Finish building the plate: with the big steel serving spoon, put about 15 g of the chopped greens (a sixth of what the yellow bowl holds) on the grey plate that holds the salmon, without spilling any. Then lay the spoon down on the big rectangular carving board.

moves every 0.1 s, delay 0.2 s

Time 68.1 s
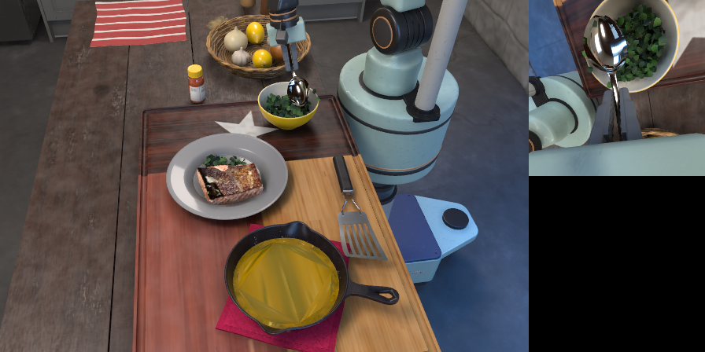C546 R524684514519595477402518491008e574574576

R498499499500499503500
hold
hold
R501499500500500500500
hold
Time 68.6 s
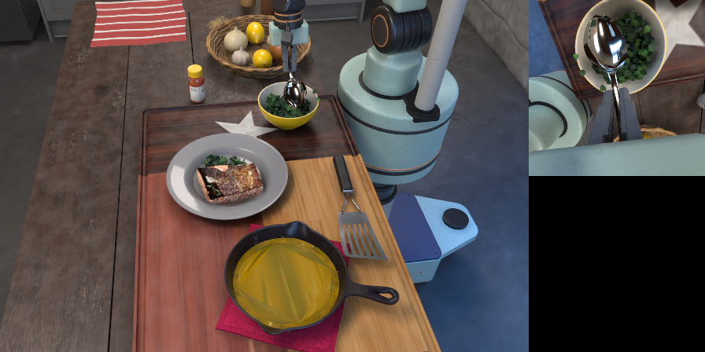C546 R521683512507598481401504489008e580571571

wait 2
R504500502500502494500
R509500503499504487500
R516499505498507477500e469509515
R521499506497510470500e456516528
R525498508497512464500e446523537
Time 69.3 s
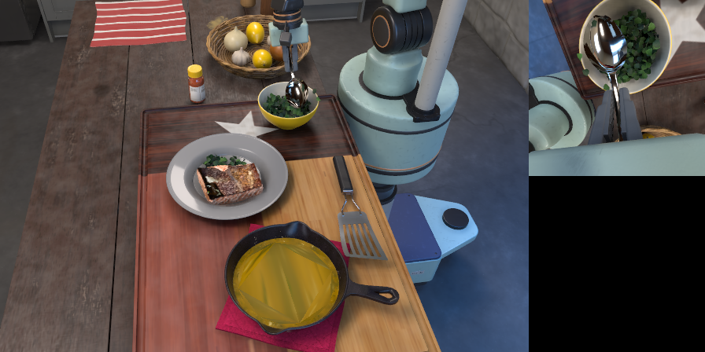C546 R523683513514597480401512491008e579572570

R527498508497512461500
R528496507497512459500
R527495507497512459500
R525494507497513458500
R524492507497513458500
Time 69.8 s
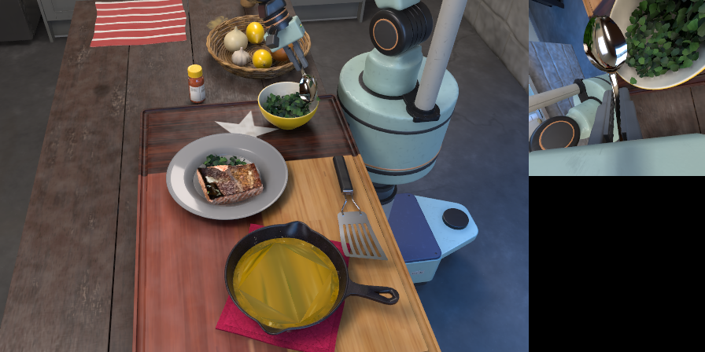C546 R532683515550581471415553503008e560580584

R523492507497513459500
R522492507496512460500
R520497506497510467500
R518503505498508476500
R513509503499504486500
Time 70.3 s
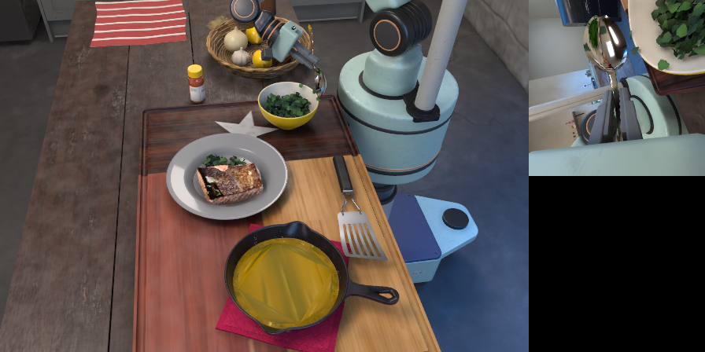C546 R543680518581536453464593510008e543595598

R507512501
R500511500
R495508499
R494504499
R494502499
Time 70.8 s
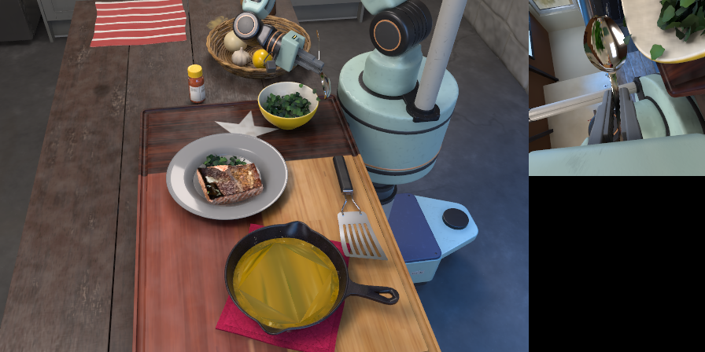C546 R546683519583521449481598510008e536604604

R496500500
hold
hold
hold
hold
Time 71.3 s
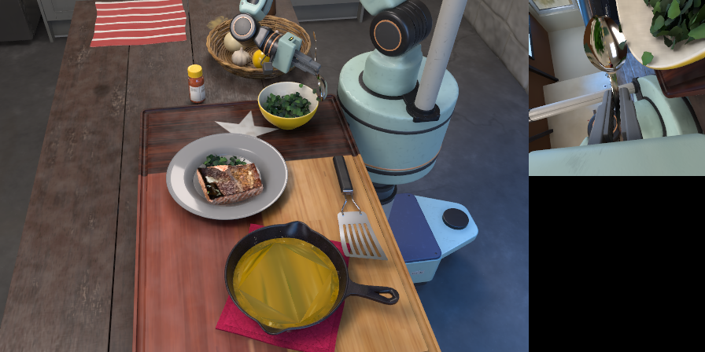C546 R544684519583521449481598510008e535606604

hold
hold
R499500500
R498500500
R497500500
R496499499
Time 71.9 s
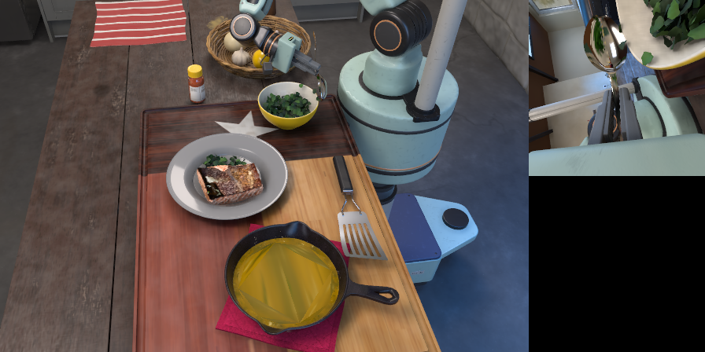C546 R544684519583522449481598510008e535605604

hold
hold
R500500500500501500500
hold
hold
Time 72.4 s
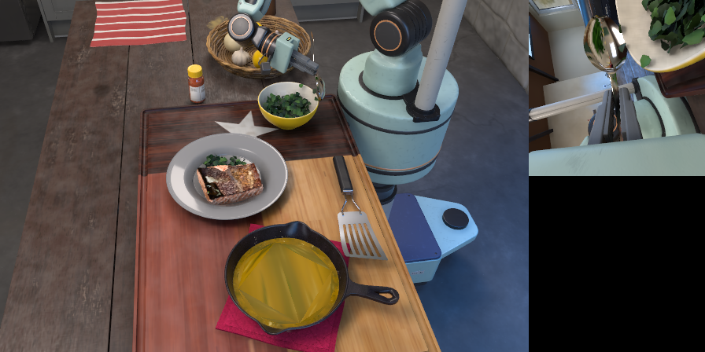C546 R543684519583521449481598510008e534606603

hold
R500498500
R499497500500500500500
R498496502500497500500
R496496505500493500500
R493497508500489500500
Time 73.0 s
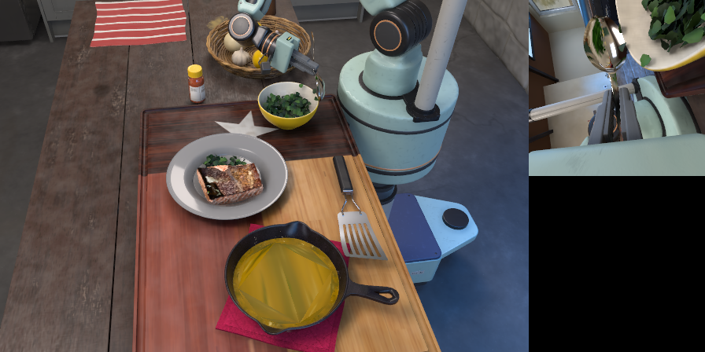C546 R543684519583522448481598510008e535606603

R490498510500486500500
R489499508500488500500
R488499504500491500500
R489499500
R489499498
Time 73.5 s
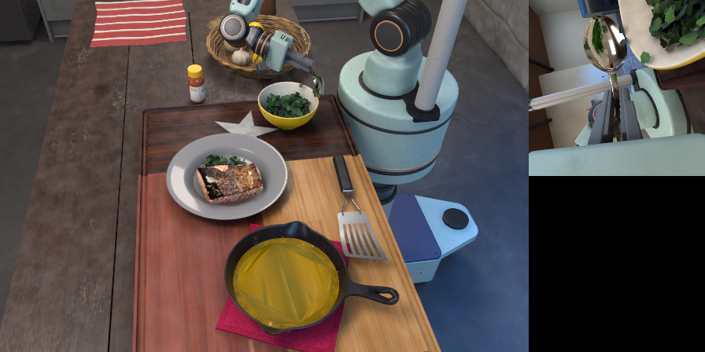C546 R540683521589522460480598507008e531608601

R488496496
R487492496
R488490495
R490490496
R493493497
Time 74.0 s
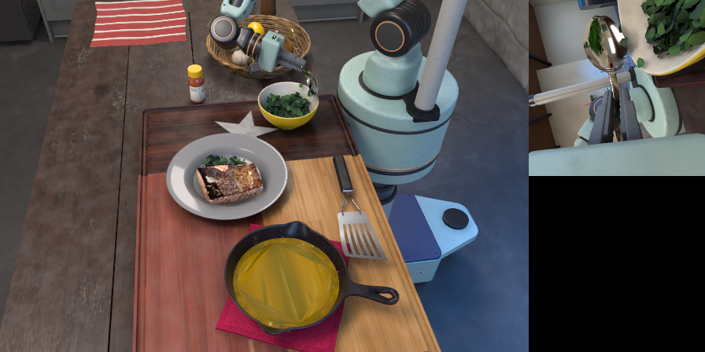C546 R535682521591522464479598507008e528609599

hold
hold
hold
R501499500
hold
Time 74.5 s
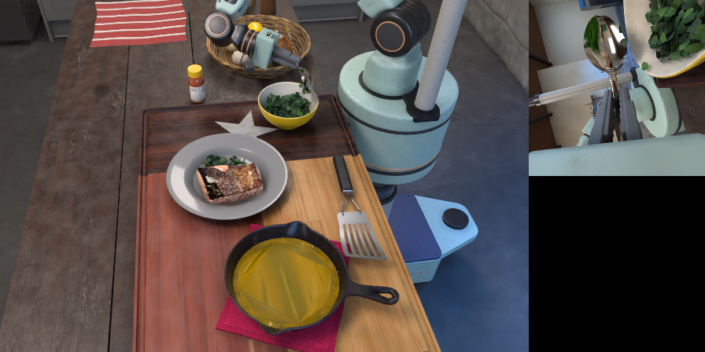C546 R532680520591522463479598507008e527609597

hold
R494500499502503498500e497506503
R485501498504506495500
R473502496507512491500
R463502494509516488500
